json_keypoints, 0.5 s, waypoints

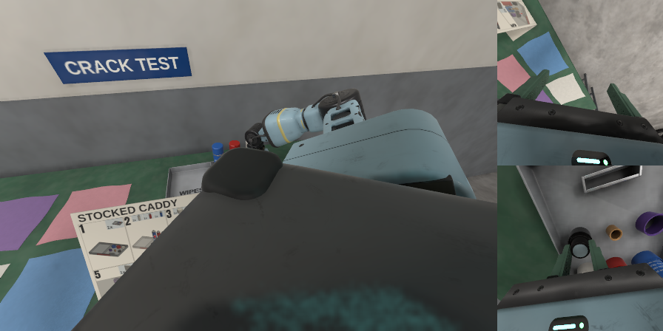R 305 -629 61, 1 -1 -100, 78 63 0, 32. L 524 275 462, 0 0 -100, 0 100 0, 110. Base. Head -63 41. Camera 54 -72 647, 34 -67 -66, -89 -45 0
{"right": {"points": [303.9, -628.2, 181.3, 284.4, -645.8, 61.3, 325.1, -612.8, 61.3]}, "left": {"points": [524.5, 275.3, 581.9, 524.0, 340.5, 462.0, 524.0, 210.5, 461.9]}, "base": [0.0, 0.0, 0.000], "head": [-1.099, 0.722]}

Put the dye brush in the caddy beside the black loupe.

{"right": {"points": [303.5, -628.6, 180.2, 276.6, -651.0, 60.2, 331.8, -607.2, 60.3]}, "left": {"points": [524.7, 273.7, 583.3, 524.7, 338.7, 463.3, 524.7, 208.7, 463.3]}, "base": [-0.1, 0.1, -0.001], "head": [-1.097, 0.723]}
